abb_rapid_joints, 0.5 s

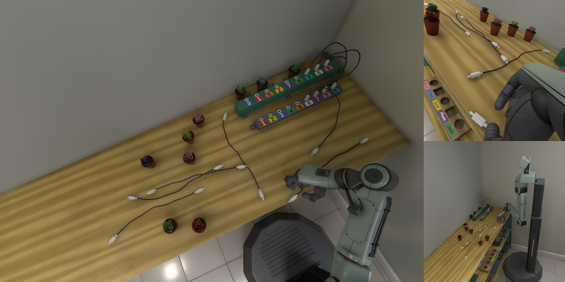R joints 48 -12 123 45 -112 -51, 336 -66 29, -16 31 -94, 89 46 0, 13, tips 22 34 129, 23 79 130, 8 53 89, -14 48 80. Torso joints 691. Base. Camera 347 191 840, 38 -8 -92, -45 -88 -11
MoveAbsJ [47.6,-12.0,123.1,44.9,-112.1,-50.7], vmax, fine, tool0;
g_MoveTo 13.3;
Set_thumb [21.9,33.5,128.8];
Set_index [23.2,79.4,130.4];
Set_middle [8.0,52.6,89.2];
Set_ring [-13.6,48.3,79.7];
Set_torso [690.7];
Set_base [0.0,0.0,0.0];

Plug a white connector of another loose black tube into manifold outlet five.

MoveAbsJ [46.6,-15.0,120.3,44.0,-107.3,-52.2], vmax, fine, tool0;
g_MoveTo 5.7;
Set_thumb [21.9,38.5,128.8];
Set_index [23.2,73.4,130.4];
Set_middle [8.0,52.6,89.4];
Set_ring [-13.6,48.3,79.8];
Set_base [0.2,0.0,0.0];
